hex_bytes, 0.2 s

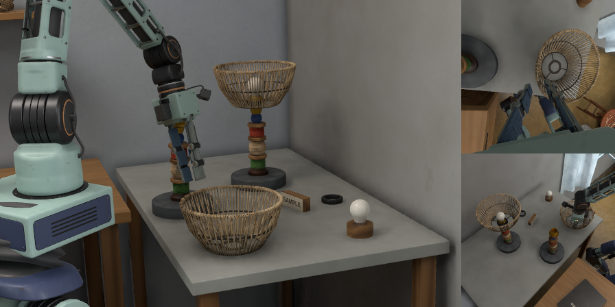R -109 458 1701, 20 96 -20, 68 -28 -68, 34. Base. Camera 1350, -1 24 97, 100 4 0

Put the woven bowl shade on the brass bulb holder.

8067FA8A6800800800C13800800800
